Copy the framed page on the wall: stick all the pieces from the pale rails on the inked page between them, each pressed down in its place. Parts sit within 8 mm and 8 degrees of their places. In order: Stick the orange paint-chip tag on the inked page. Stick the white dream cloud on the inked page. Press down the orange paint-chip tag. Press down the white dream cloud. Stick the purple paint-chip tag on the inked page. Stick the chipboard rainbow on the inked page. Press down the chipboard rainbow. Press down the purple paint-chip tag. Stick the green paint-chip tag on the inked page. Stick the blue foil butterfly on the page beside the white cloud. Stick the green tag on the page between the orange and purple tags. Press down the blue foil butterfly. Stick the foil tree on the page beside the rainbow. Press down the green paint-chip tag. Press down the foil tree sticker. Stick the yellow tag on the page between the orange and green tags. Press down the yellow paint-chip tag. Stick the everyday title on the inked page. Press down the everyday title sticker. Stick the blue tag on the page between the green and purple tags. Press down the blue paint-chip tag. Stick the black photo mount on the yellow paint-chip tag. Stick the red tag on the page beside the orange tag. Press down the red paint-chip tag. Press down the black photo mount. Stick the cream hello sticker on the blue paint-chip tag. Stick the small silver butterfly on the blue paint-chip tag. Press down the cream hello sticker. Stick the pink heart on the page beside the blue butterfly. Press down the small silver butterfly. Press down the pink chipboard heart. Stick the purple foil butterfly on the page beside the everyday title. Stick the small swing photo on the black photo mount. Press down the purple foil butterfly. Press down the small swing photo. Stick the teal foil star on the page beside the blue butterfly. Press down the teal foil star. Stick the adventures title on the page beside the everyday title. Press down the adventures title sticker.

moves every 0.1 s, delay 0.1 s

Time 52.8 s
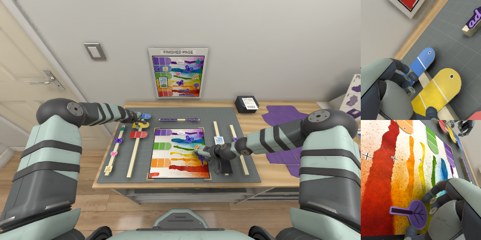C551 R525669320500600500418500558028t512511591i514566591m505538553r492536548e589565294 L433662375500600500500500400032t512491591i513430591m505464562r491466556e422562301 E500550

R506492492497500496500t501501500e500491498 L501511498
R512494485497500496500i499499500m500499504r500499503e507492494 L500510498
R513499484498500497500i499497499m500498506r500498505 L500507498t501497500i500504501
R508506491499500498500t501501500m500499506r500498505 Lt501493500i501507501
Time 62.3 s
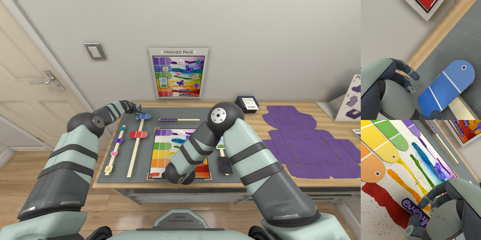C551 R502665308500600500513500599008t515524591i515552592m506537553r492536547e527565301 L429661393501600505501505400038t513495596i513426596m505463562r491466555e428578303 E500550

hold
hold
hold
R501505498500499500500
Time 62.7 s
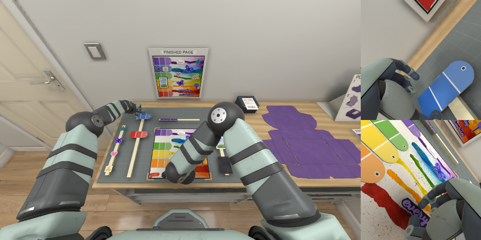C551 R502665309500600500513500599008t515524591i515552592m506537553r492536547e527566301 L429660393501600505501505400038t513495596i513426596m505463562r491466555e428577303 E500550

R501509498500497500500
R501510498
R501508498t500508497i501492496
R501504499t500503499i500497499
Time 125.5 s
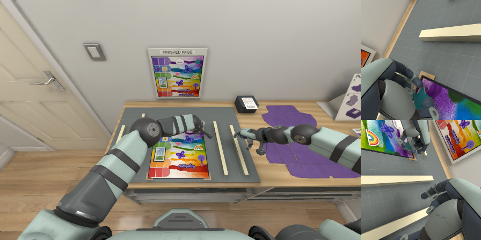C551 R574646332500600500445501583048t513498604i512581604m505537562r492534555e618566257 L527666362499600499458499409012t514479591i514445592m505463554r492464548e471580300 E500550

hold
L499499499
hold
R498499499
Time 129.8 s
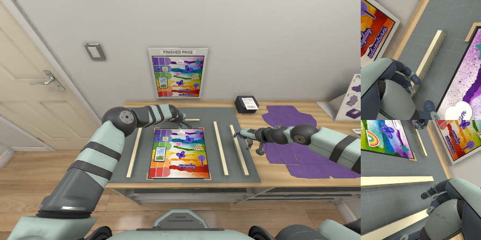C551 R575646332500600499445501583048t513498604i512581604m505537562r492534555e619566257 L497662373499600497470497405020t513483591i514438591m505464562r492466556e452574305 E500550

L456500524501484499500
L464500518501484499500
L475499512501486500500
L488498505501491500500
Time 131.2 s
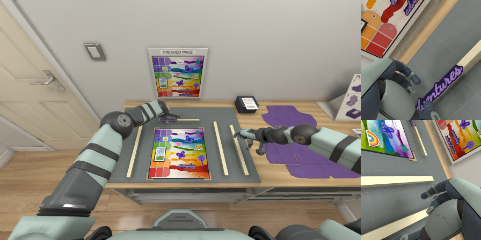C551 R575646332500600500445501583048t513498604i512581604m505537562r492534555e619566257 L476662385500600500501500400020t513483591i514438591m505464562r492466556e449578305 E500550

hold
L500505499499500500500
L501511500497500500500
L501511500
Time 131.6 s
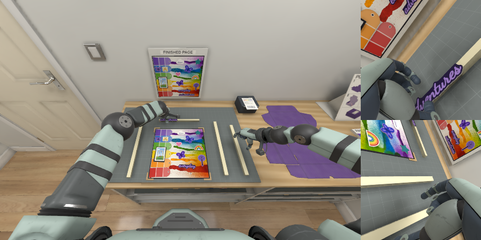C551 R575646332500600500445501583048t513498604i512581604m505537562r492534555e619566257 L476664385500600498501498400020t513483591i514438591m505464562r492466556e450580305 E500550

L500507499
L499503498
hold
hold
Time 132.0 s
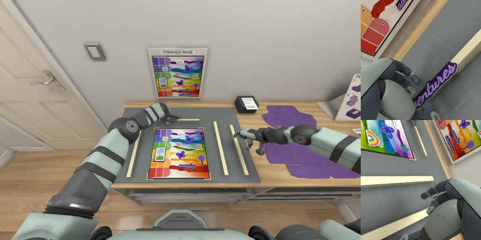C551 R575646332500600499445501583048t513498604i512581604m505537562r492534555e619566257 L477667386500600497501497400020t513483591i514438591m505464562r492466556e453584304 E500550

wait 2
Lt500498500i500502500
Lt501495500i501505500
hold
Lt500499500i500501500
Lt500497499i500503499m500500498r500500499
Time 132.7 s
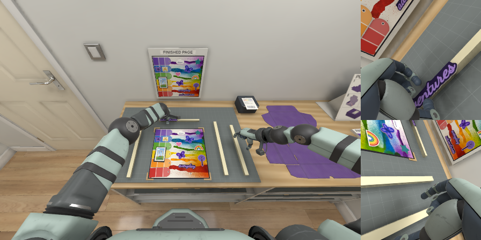C551 R575646332500600500445501583048t513498604i512581604m505537562r492534555e619566257 L477667386500600497501497400013t514479591i514442591m505464562r492466555e453584304 E500550

Lt500501500i500501501m500499500r500499500
Lt500501500i500502500m500499500r500499500
Lt501496499i501505499m500500499r500500499
Lt500499500i499500500m500500501r500501500
Li500499500
Lm500500501r500500501
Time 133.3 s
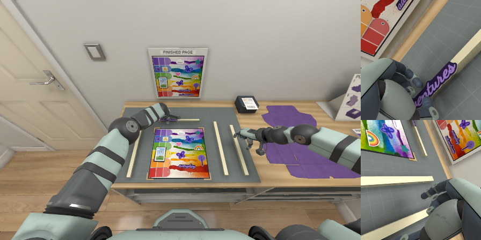C551 R575646332500600500445501583048t513498604i512581604m505537562r492534555e619566257 L477667386500600497501497400010t514477590i515446591m505463561r492466555e453584304 E500550

Lt500499500i500502500
Lt501495498i501506498m500500498r500500498
Lt501493497i501508497m500500497
Lt501491497i501508497r500500497
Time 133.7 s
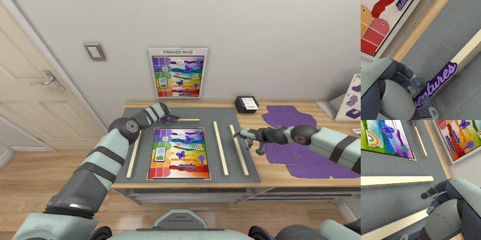C551 R575646332500600500445501583048t513498604i512581604m505537562r492534555e619566257 L477667386500600497501497400010t514477590i515446591m505463562r492466555e453584304 E500550

Lt501491497m500500497
Lt501490497i501508497r500500498
Lt501490496m500500497r500500498
Lr500500498
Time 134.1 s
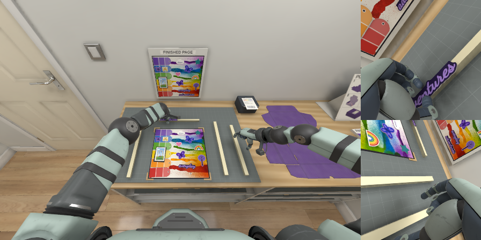C551 R575646332500600500445501583048t513498604i512581604m505537562r492534555e619566257 L477666386500600497501497400008t514476591i515448591m505463558r492466552e453584304 E500550

Li502509496m500500497r500500498
L499495498
L499491496m500500498r500499498
L502489490
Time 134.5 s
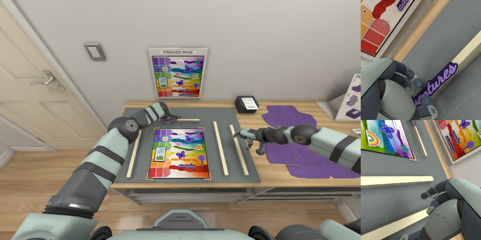C551 R575646332500600499445501583048t513498604i512581604m505537562r492534555e619566257 L477665386500600497501497400008t514476591i516448591m505463555r492466550e453584304 E500550

L506490480m500499498r500499498
L511492466499500500500
L516495454e484480501
Re500502501 L519498449r500499499
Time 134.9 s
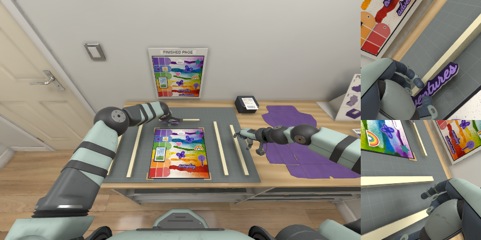C551 R575646332500600500445501583048t513498604i512581604m505537562r492534555e619566257 L481662375500600496501496400008t514476591i516448591m505462553r492465547e447574305 E500550

L519499448
L519500448
L519499450499500500500
L519500449
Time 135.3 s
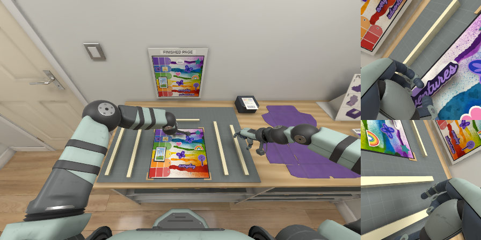C551 R575646332500600499445501583048t513498604i512581604m505537562r492534555e619567257 L489662353500600496501496400008t514476591i516448591m505462553r492464547e443568305 E500550

L518499450
L518500449499500500500
L519500448
L518500449499500500500
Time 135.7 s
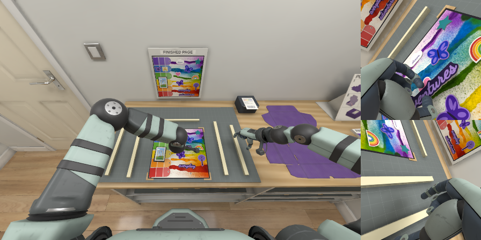C551 R575646332500600500445501583048t513498604i512581604m505537562r492534555e619567257 L498662331500600496501496400008t514476591i516448591m505462553r492464547e449566305 E500550

L518501449e530508496
L518505450e535510493
L517508452499500500500e545503487
L513509462
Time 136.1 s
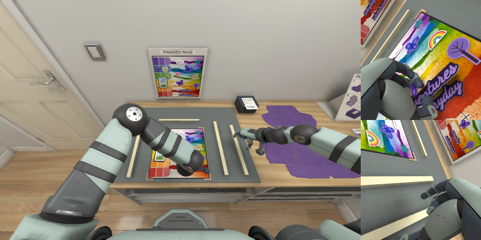C551 R575646332500600499445501583048t513498604i512581604m505537562r492534555e619567257 L506663309500600495501495400008t514476591i516448591m505462553r492464547e463568302 E500550

L508508474
L504506487
L500502496
hold
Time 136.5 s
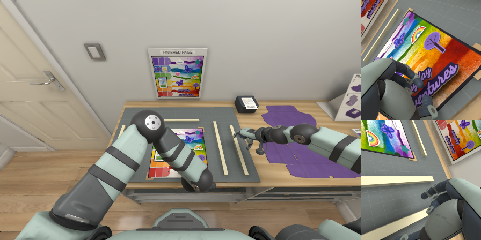C550 R574646332500600500445501583048t513498604i512581604m505537562r492534555e618567258 L509666300500600494501494400008t514476591i516448591m505462553r492464547e474570299 E500550

hold
L498504498500497500500
L497509498500495500500
L497510498
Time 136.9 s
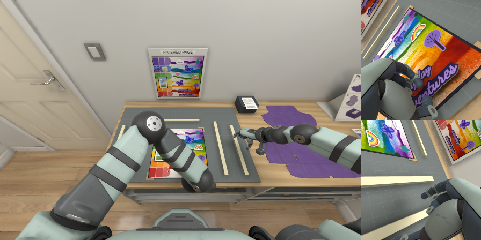C550 R574646332500600500445501583048t513498604i512581604m505537562r492534555e619567257 L509668300500600494504494400008t514476591i516448591m505462553r492464547e475571298 E500550

L498508499500499500500t501493497i500507497
L499504499t500497499i500502499
Lt501500500i500499500
Lt500501500
Li500498501
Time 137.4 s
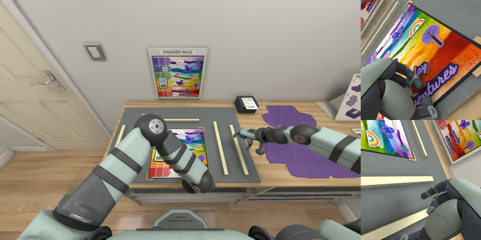C550 R574646333500600500445501583048t513498604i512581604m505537562r492534555e619567258 L509670300500600494505494400009t514476591i515448590m505462553r492464547e476573298 E500550

Lt500502500i500498501
Lt500503500i500495501
Lt500502500
Li500494501
hold
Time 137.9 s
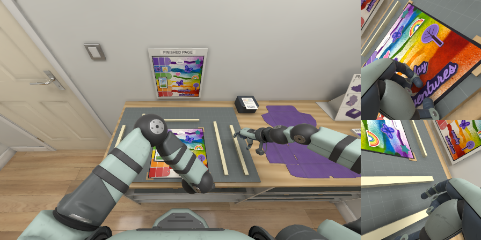C550 R574646333500600500445501583048t513498604i512581604m505537562r492534555e619567258 L509670300500600495505495400013t514479591i516446590m505462553r492464547e476573298 E500550

Li500495502
hold
L498500499499501500500
L499496499498506500500
L499493497497513500500i499497502
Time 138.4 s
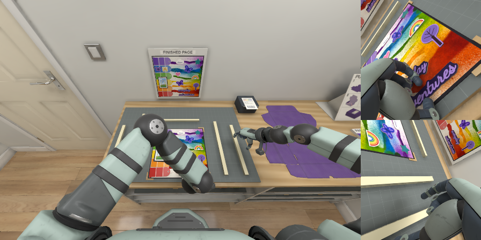C550 R574646333500600500445501583048t513498604i512581604m505537562r492534555e619567258 L509670300500600494505494400014t514479591i516443591m505462553r492464547e476573298 E500550

L499493493496516500500i499499500m500501502r500501502
L499496489496515500500i499501500m500501505r500501504
L499503491498509500500i499502499r500502506
L499507496m500500505r500501505
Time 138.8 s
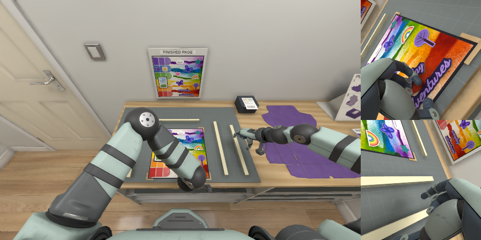C551 R574646332500600499445501583048t513498604i512581604m505537562r492534555e619567257 L509668297498599489484489402015t514479591i515441592m505463555r492465549e470569300 E500550

L500506499m500500505r500501504e497510502
Le496510503
L499498498502500500500i500499502
L498491498505500499500t500502499i499496502r500500501
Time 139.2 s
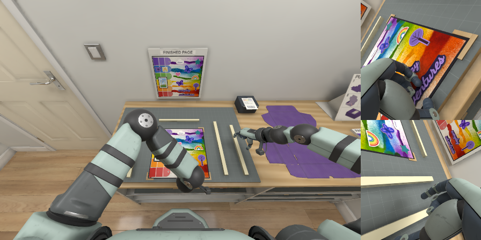C550 R574646333500600500445500583048t513498604i512581604m505537562r492534555e619567258 L509670297498599489482489402013t514479591i515444590m505463561r492466554e469572301 E500550

L492486500505499499500t499506500i499493501
L484483503502498500500t499509501i499491500
L472480508501497500500t499510501i499490500m500500501
L462477513t499511505i499490505e470469504
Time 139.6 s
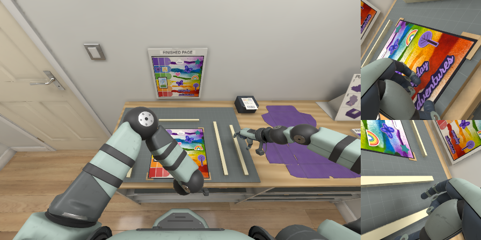C550 R574646332500600500445501583048t513498604i512581604m505537562r492534555e618567258 L505665298499600495483494402022t513484591i513436592m505463562r492466555e469568301 E500550

L455482515501498500500t499511508i499489509
L453488515501498500500t500511511i500492511
L452492515501497500500
L452493515i500497503
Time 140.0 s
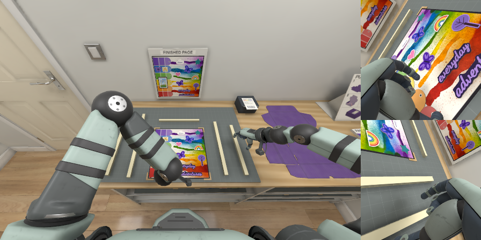C551 R574646332500600500445501583048t513498604i512581604m505537562r492534555e619567257 L487657304499600496486496401043t512498600i512422601m505463563r492466555e452557303 E500550

L452494515500498500500t500501501i500498501
L452494516501498500500
L451493516501497500500e424501476
L451493516501497500500
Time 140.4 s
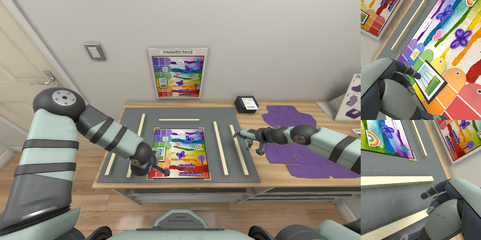C551 R575646332500600500445501583048t513498604i512581604m505537562r492534555e619567257 L467655311499600497490497401048t513502604i512419604m505463563r492466555e423554299 E500550

L451493516501498500500
L452493516501498500500
L452493516501498500500
L452494516501498500500
